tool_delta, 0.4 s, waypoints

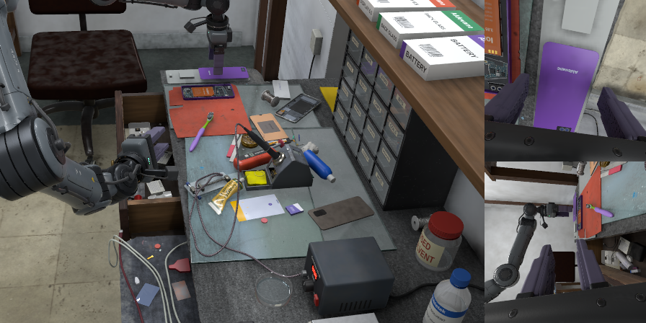R -138 767 1070, 31 12 94, 21 96 -19, 30. L -26 860 1627, 0 100 0, -19 0 98, 90. Base. Camera 902, 4 61 79, 100 -7 0

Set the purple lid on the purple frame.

R500500500 L499499525500500502493 B500500500
